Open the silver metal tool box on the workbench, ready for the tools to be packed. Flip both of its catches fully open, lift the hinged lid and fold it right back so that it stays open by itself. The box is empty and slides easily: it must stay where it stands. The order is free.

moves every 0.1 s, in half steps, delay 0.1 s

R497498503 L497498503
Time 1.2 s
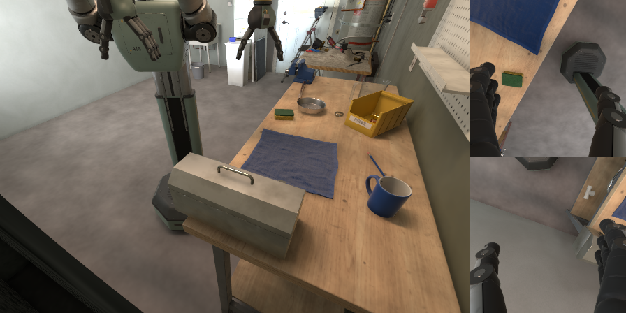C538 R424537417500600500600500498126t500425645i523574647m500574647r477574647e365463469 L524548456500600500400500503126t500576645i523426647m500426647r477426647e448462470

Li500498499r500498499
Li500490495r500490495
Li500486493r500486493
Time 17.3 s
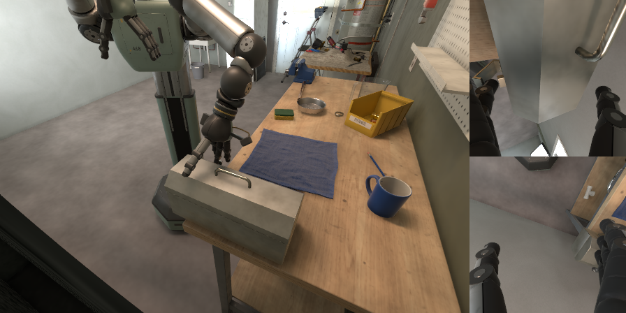C538 R424536417500600500600500498126t500425645i523574647m500574647r477574647e365463469 L479598363458586470459452422126t500575645i523399631m500426647r477399631e467504437

L508516522482502513500
L507514523482502513500
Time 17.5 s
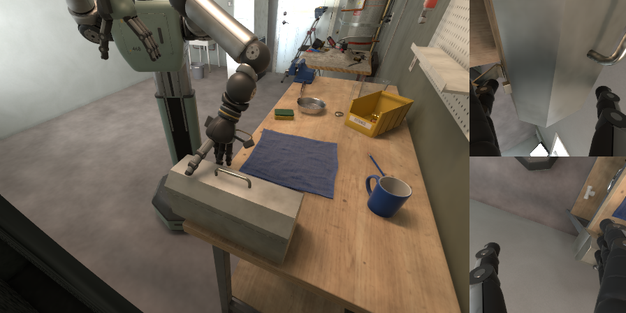C538 R424537417500600500600500498126t500425645i523574647m500574647r477574647e365463469 L480600364454581465461445426126t500575645i523399631m500427647r477399631e468504436

L508514522482502513500
L506512516485502510500
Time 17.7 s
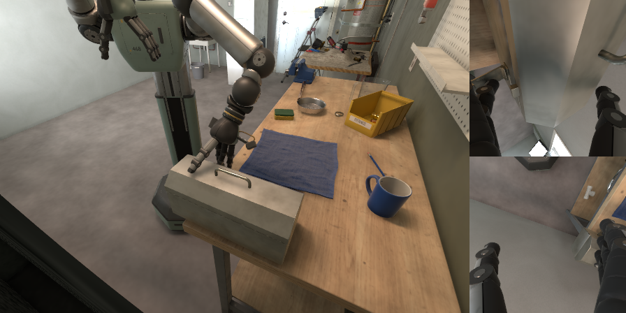C538 R424536417500600500600500498126t500425645i523574647m500574647r477574647e365463469 L481601367450576459463438430126t500575645i523399631m500427647r477399631e471505436

L504510510489502509500m500498500
L499506508
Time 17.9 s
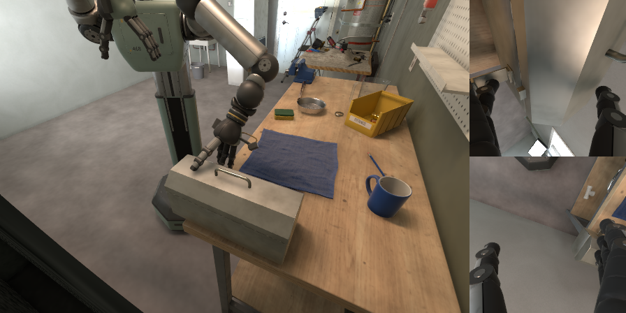C538 R424536417500600500600500498126t500425645i523574647m500574647r477574647e365463469 L482602368447573457465435433126t500575645i523399631m500428647r477399631e473506436

Lm500497499
L496508501498500501500m500495498
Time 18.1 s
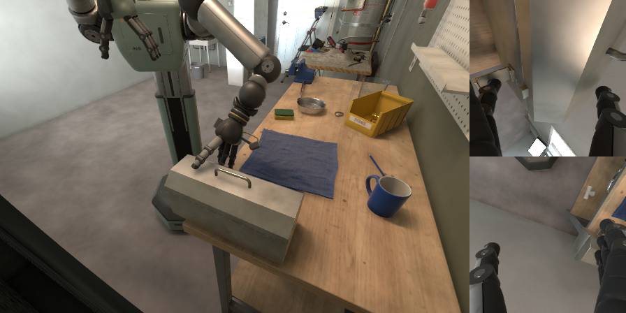C538 R424536417500600500600500498126t500425645i523574647m500574647r477574647e365463469 L482602368447573457465434433126t500575645i523399631m500430648r477399631e474506436

Lm500494497
L496506501t500499500i500498498m500496498r500498498
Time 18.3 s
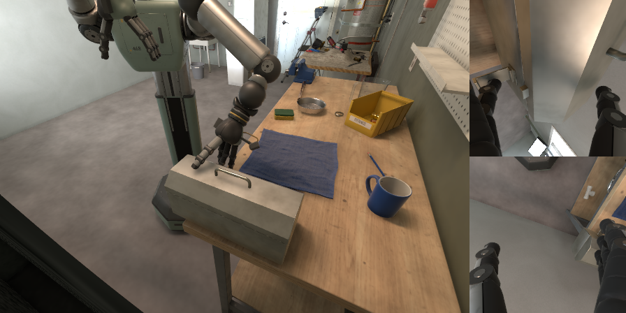C538 R424536417500600500600500498126t500425645i523574647m500574647r477574647e365463469 L482602368447573457464434434126t500576645i523399631m500429648r477399631e474506436

L494492500502498499500t500495500m500501499
L493472498506498495500m500502499
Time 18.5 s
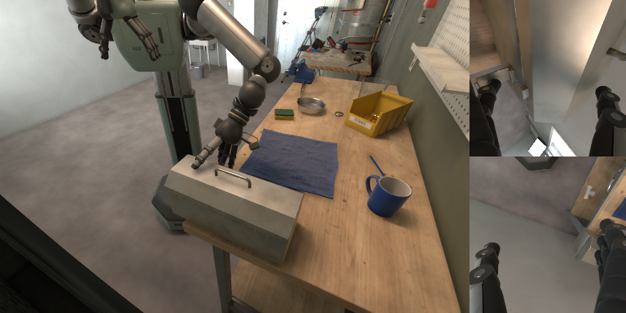C538 R424537417500600500600500498126t500425645i523574647m500574647r477574647e365463469 L482602368447573457464435433126t500574645i523399631m500429647r477399631e473506436

L494450502501504483500t500496500i500498498m500504500r500498498
L495442512493510471500t500496500m500504500
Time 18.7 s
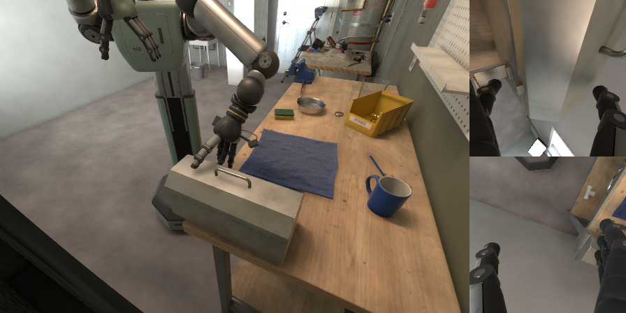C538 R425537416500600500600500498126t500425645i523574647m500574647r477574647e365463469 L481597367451577459460438432121t500571645i523399631m500432647r477399631e468502437

L496464525481516466500t500493502i500499499m500511503r500499499
L498492534468522464500t500501500i500498498m500499500r500498498
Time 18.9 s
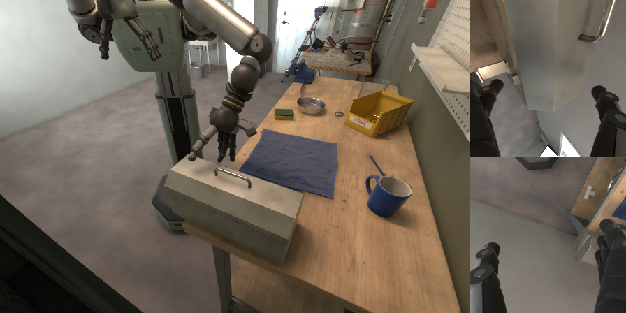C538 R424536417500600500600500498126t500425645i523574647m500574647r477574647e365463469 L481593370459580456449440439115t500568646i523400632m500435648r477400632e459498439

L502508536461526462500t500499500m500499500e438496512
L503510534460526463500t500490502i500499499m500516502r500499499e464486513
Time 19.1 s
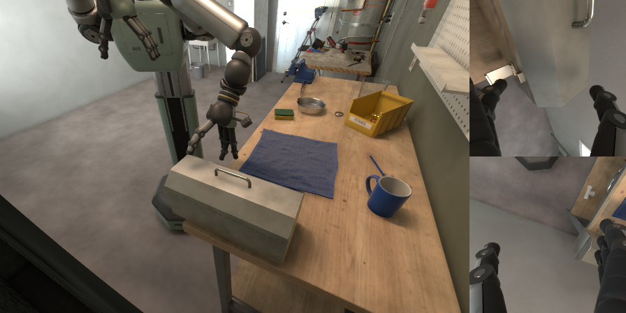C538 R424536417500600500600500498126t500425645i523574647m500574647r477574647e365463469 L481594373465578448435440453116t500568646i523400632m500435648r477400632e452497441

L505510536459528462500t500501499i500497497m500497499r500497497e472490511
L502510536460528461500t500498500i500497497m500501500r500497497e474506504
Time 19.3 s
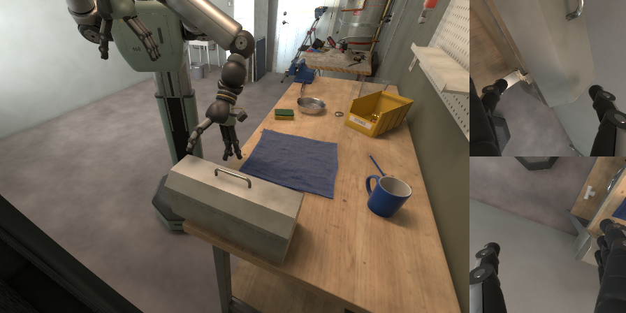C538 R424537417500600500600500498126t500425645i523574647m500574647r477574647e366463469 L482595377471574439423444470103t500564647i523401633m500443650r477401633e449495442

L498514531461526462500t500504498m500491497
L496520525460528463500i500497498r500497498
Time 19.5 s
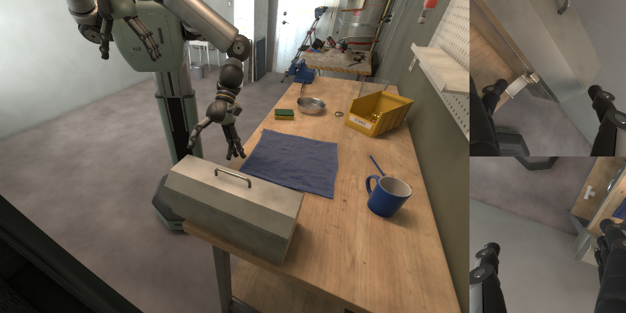C538 R424536417500600500600500498126t500425645i523574647m500574647r477574647e366463469 L482596380475568431413453486110t500565646i523401633m500438648r477401633e447497442

L493528519460528463500e527524482
L492530512461528462500i500496496r500496496e541528480
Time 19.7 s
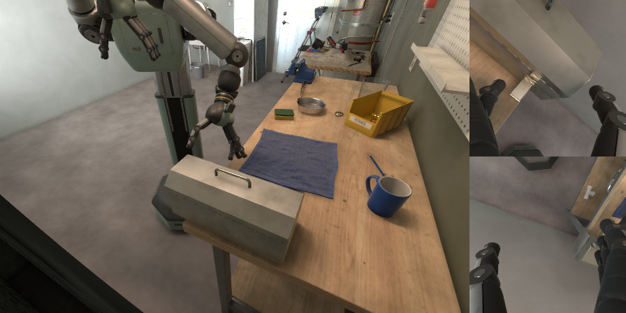C538 R424536417500600500600500498126t500425645i523574647m500574647r477574647e365463469 L482599381476561424406465501114t500567645i523400631m500435647r477400631e449500440

L491528511464526465500i500498498r500498498e547540478
L491526511468522470500e561538479
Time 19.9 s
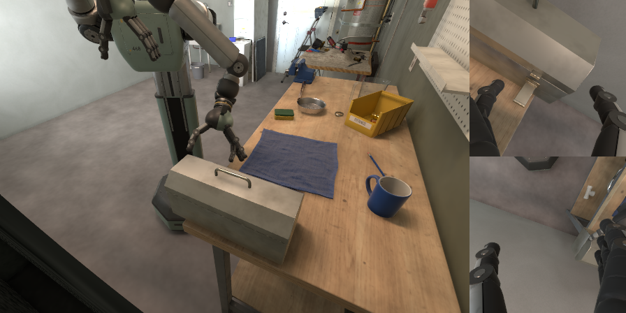C538 R424537417500600500600500498126t500425645i523574647m500574647r477574647e365463469 L481602382476553419403479514115t500567645i523398630m500434647r477398630e454504438

L494518508475516477500e559534483
L495510507481512485500
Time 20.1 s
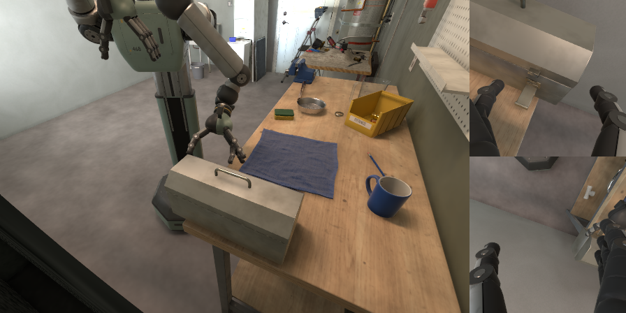C538 R424537417500600500600500498126t500425645i523574647m500574647r477574647e365463469 L481604383476547415403490521115t500567645i523398629m500434647r477398629e460507436

hold
L497500503497504497500
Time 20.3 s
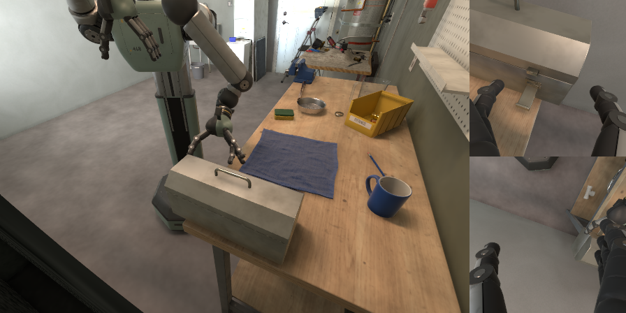C538 R424537417500600500600500498126t500425645i523574647m500574647r477574647e365463469 L480605383476544414403494524116t500567645i523398629m500434647r477398629e463509435

hold
hold
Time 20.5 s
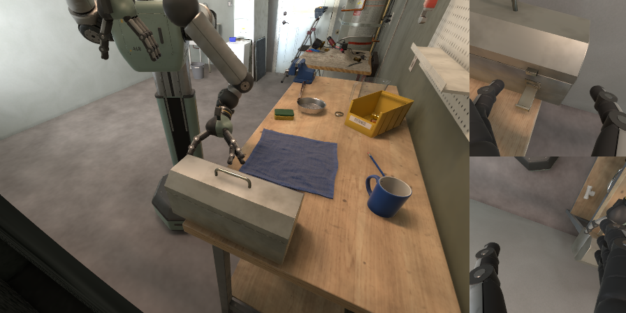C538 R424537417500600500600500498126t500425645i523574647m500574647r477574647e365463469 L480605383475544414403494525116t500567645i523398629m500434647r477398629e463510435

hold
hold
hold
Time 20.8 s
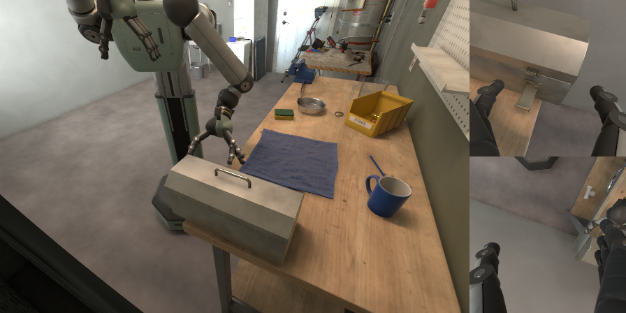C538 R424537417500600500600500498126t500425645i523574647m500574647r477574647e365463469 L480605383475544414403494525116t500567645i523398629m500434647r477398629e463510435

L500498503
hold
hold
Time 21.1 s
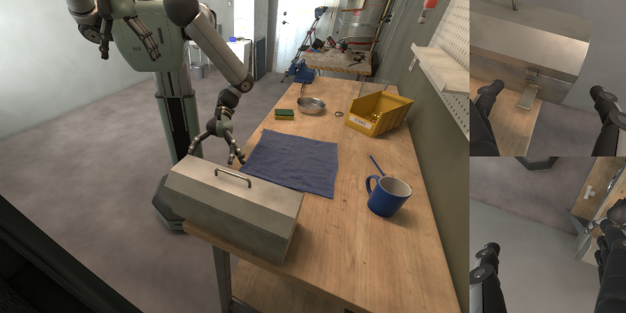C538 R424537417500600500600500498126t500425645i523574647m500574647r477574647e365463469 L481605383475544414403494525116t500567645i523398629m500434647r477398629e463510435

L494498490t500498500m500501500
L487498476500498500500t500495500m500505500
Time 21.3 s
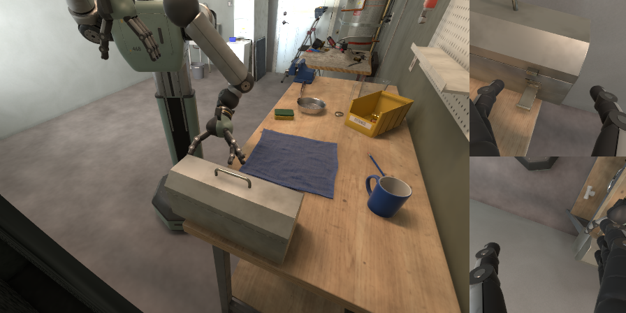C538 R424537417500600500600500498126t500425645i523574647m500574647r477574647e365463469 L480605382475544414403494525115t500567645i523398629m500434647r477398629e462510435

L483496472t500492500m500508500
L483496475t500490500m500510500
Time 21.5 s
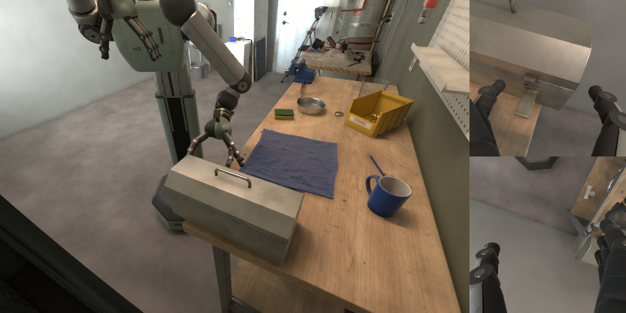C538 R424537417500600500600500498126t500425645i523574647m500574647r477574647e365463469 L479605378475544414403494525107t500563645i523398629m500439647r477398629e459509436

L489498488t500491500m500511500
Lt500493500m500511500
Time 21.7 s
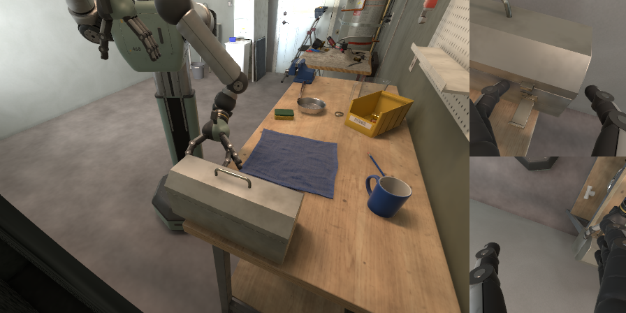C538 R424537417500600500600500498126t500425645i523574647m500574647r477574647e365463469 L477605376475544414403494525095t500558645i523398629m500445647r477398629e457508436

Lt500494500m500512500
Lt500494500m500512500
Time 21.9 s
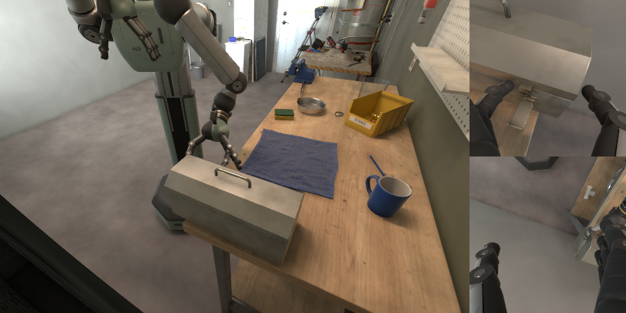C538 R424537417500600500600500498126t500425645i523574647m500574647r477574647e365463469 L478605376476544414403494524086t500554645i523398629m500450646r477398629e457508436

Lt500493500m500511500
Lt500492500m500505500
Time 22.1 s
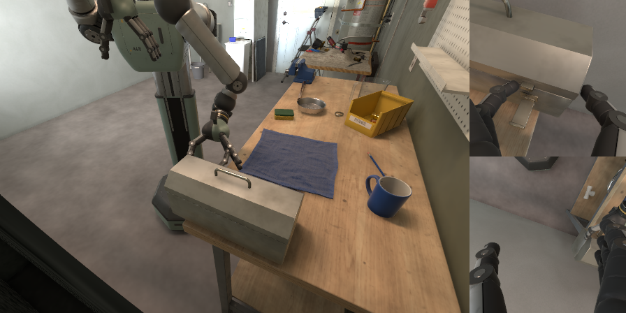C538 R424537417500600500600500498126t500425645i523574647m500574647r477574647e365463469 L478605376476544414403494524077t500551645i523398629m500457646r477398629e457508436

Lt500492500m500501500
Lt500501500m500505500
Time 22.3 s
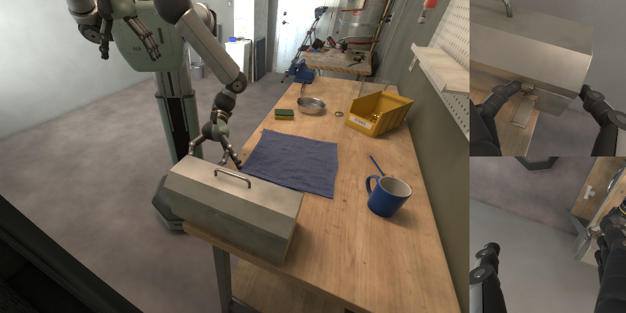C538 R424537417500600500600500498126t500425645i523574647m500574647r477574647e365463469 L477605376476544414403494524075t500549645i523398629m500456646r477398629e457508436

Lt500496500i500504504m500516498r500504504
Lt500490500i500506505m500525496r500506505
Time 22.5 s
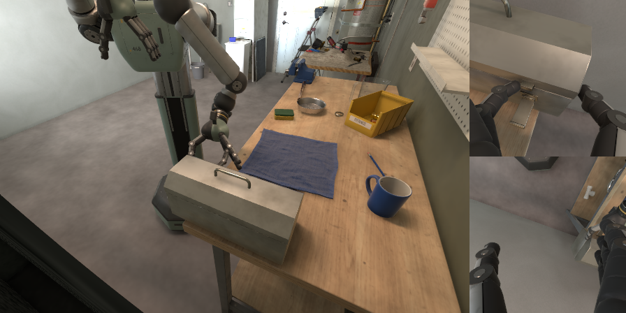C538 R424537417500600500600500498126t500425645i523574647m500574647r477574647e365463469 L478605376476544414403494524074t500549645i523398630m500458646r477398630e457508436

Lt500487500i500506505m500525496r500506505
Lt500482498i500506505m500526495r500506505
